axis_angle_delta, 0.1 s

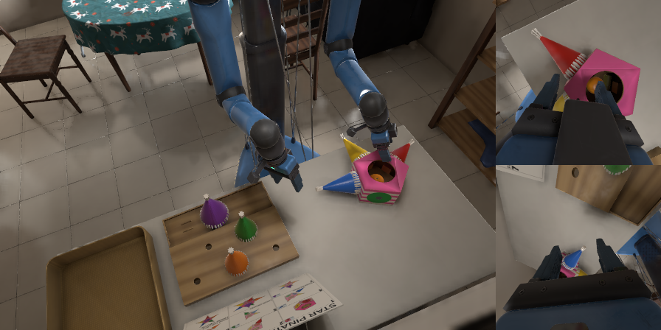R 463 -156 236, 19 21 -96, -81 -52 -27, 66. L 431 231 141, 25 33 -91, 81 -59 0, 70. Base. Camera 900 -361 1094, -53 11 -84, 35 93 -10

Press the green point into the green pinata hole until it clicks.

right position: 0.5 -4.6 1.3; rotation: -0.79 -0.34 0.51 12.7
left position: -0.7 -0.2 -0.1; rotation: 0.01 0.05 1.00 5.3
base: 0.0 0.0 0.0
